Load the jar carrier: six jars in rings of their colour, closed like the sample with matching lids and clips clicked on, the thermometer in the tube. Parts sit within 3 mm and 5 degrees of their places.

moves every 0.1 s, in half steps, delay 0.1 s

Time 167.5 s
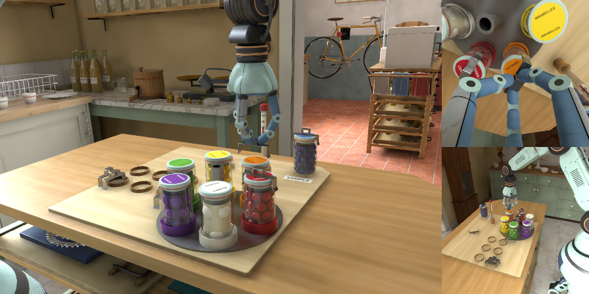C517 R511553428500600500551500586013t500489643i515505645m484505645e451448383

R500500500500504500500
R500502500500506500500
R500504500500506500500
R500504498500506500500
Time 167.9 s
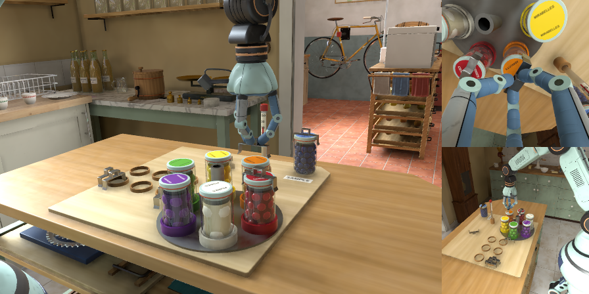C517 R511554428500600500553500585013t500489643i515505645m484505645e451448383

R500506498
R500508500500502500500
R500510500m512498495
R500510500
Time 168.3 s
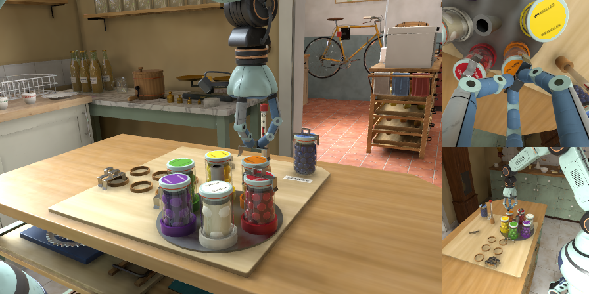C517 R511555428500600500556500583013t500489643i515505645m484505645e451449384

R500510500
R500508500i488499495
R500508500
R500510500
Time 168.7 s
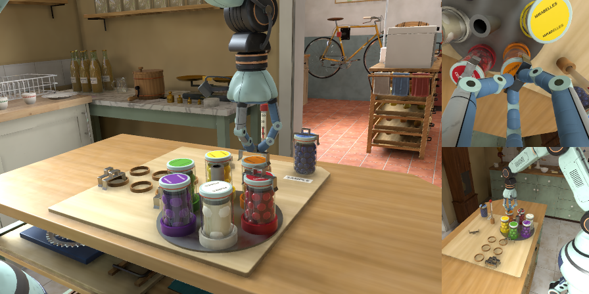C517 R511557428500600500556500583013t500489643i515505645m484505645e452449384

R500510500
R500510500i488498495
R500510500
R500510500
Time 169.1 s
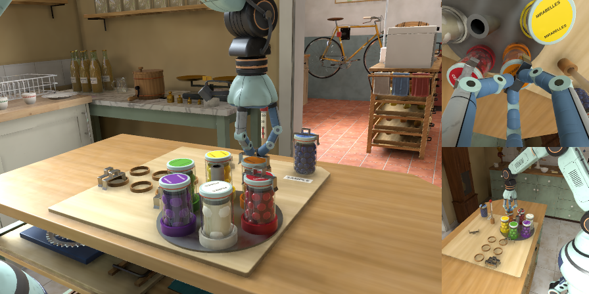C517 R511559428500600500556500583013t500489643i515505645m484505645e453450385

hold
Rt500501499
hold
Rm513499495
R500502500
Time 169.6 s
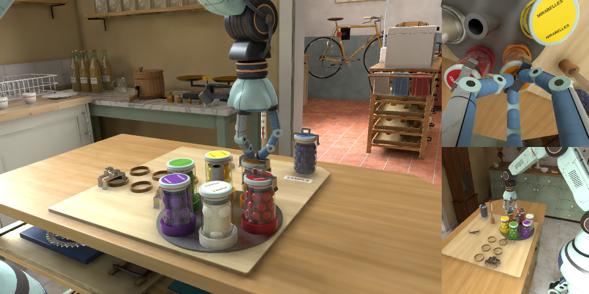C517 R511561428500600500556500583013t500489643i515505645m484505645e453451385

R500506500500494500500
R500510500500488500500
R500512500
R500518500
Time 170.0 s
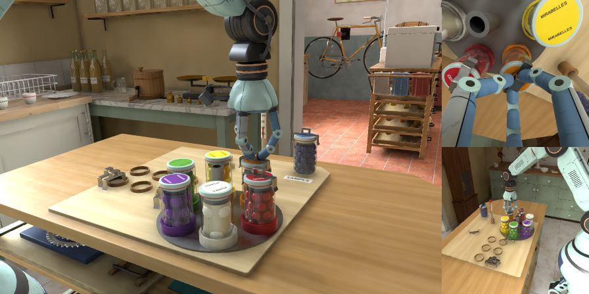C517 R512561428500600500552499586013t500489643i515505645m484504645e453451385

R500522500
R498526500m512498496
R498524500i489498496
hold
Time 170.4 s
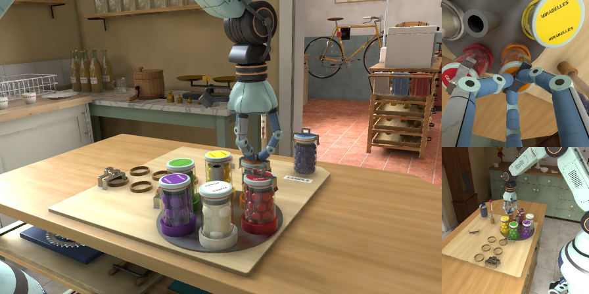C517 R512562428501600501551498586013t500488643i515504644m484503644e454451385

hold
R498528498
R498534498
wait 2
R498538498
R498542498
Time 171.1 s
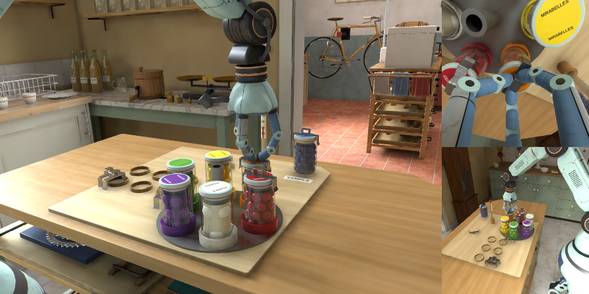C517 R512562429502600502551498586013t500488643i516503643m484502643e454451385

R497542496m511501498
R497542496
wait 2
R497548496
R497552496
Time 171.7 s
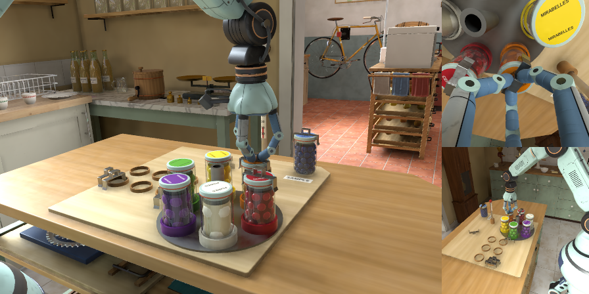C517 R512563429502600502551497586013t500488643i516503642m484502642e454451385

R497552496
hold
hold
R498518498i492499500m508499500
R498488498t500501500i497500500m503500500
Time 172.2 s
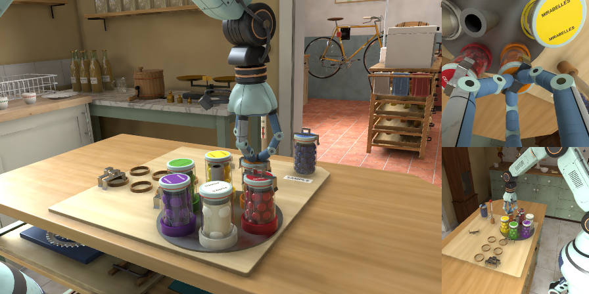C517 R512563428502600502551498586012t500489642i515503641m484502642e454451386

R500484500t500499500i501500500m499500500
R500488500t500499499i501500498m499501498
hold
R500498500
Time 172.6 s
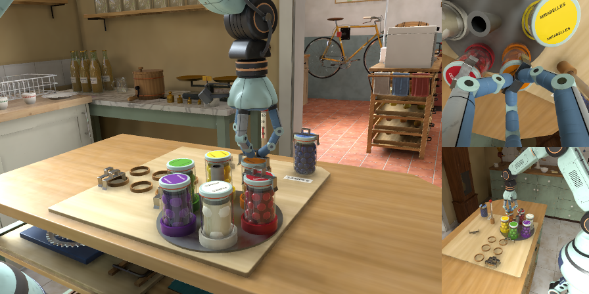C517 R511560428500600500551500586016t500487643i517503642m482503642e453451385

R500498500
hold
hold
hold
hold
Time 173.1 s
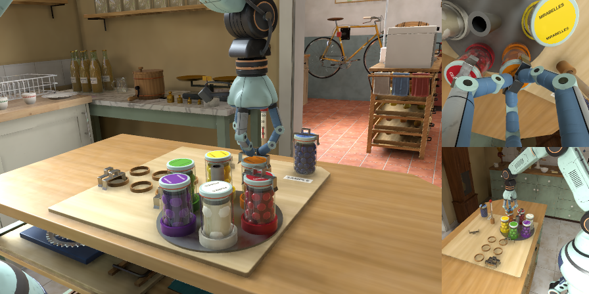C517 R511560428500600500551500586016t500487642i517503642m482504642e453450385

hold
R500502498
hold
Rm501499500
R500502500
Ri499500499
Rm502500500
R500498500t500496505i503508505m496510505
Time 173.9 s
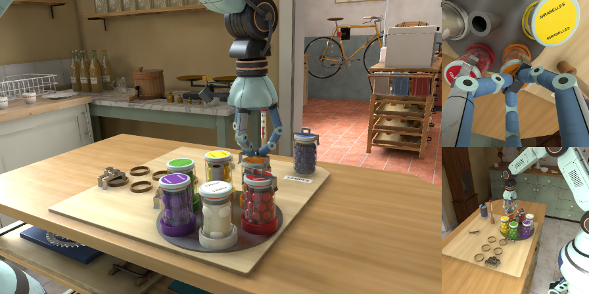C517 R512560428500600500551500586016t500487642i517503642m482503642e453450385

R500488500i505509505
R500478500t500498503
R500478500t500504501
R500484500t500505500i502502501m499501500
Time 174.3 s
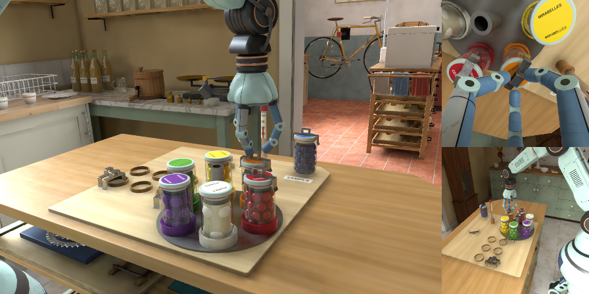C517 R512557428500600500551500586026t500483647i520511646m479512647e452449384

R500492502t500505500
Rt500505500
R500502502t500505500
R500504500t500505500
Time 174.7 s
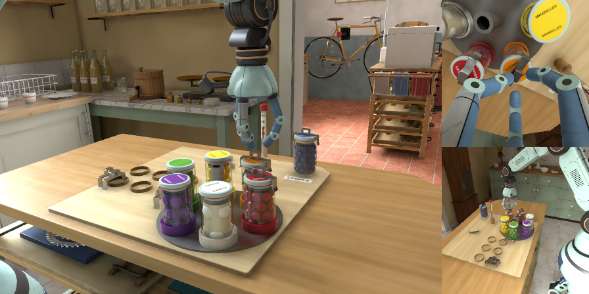C517 R512555429500600500551500586025t500489647i522513647m478513647e451449384

R500506500i499499500m501500500
R500510500t500507496i488493496m511493496
R500514500t500502500i495497500m504497500
R500516500i496498500m503498500
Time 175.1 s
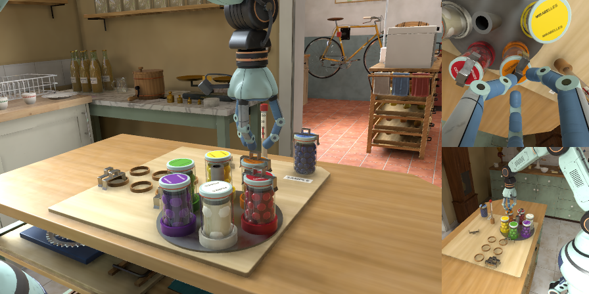C517 R512557429500600500551500586013t500497645i517510646m482510645e452450384

R500516500i498499502m501499502
R500516500i497498501m503499501
R500522500i496497500m504498500
R502526502i495497500m505497500
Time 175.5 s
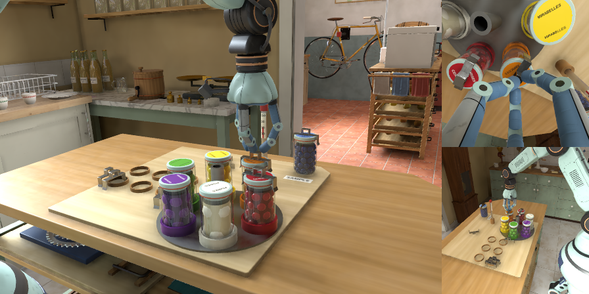C517 R511558428500600500551500586008t500499644i515509647m484509647e453450385

R502530502i495497500m501499500
R501536504i497498500
R503540504t500501499i491495494m510494494
R503546504t500500501i492496495m509494496
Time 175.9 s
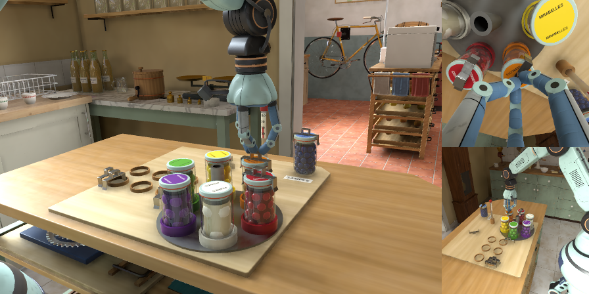C517 R511559428501600501551499586006t500501643i512507648m484510647e453450385

hold
Rt500499502
hold
hold
R503490506t500496503i494496497m507495497
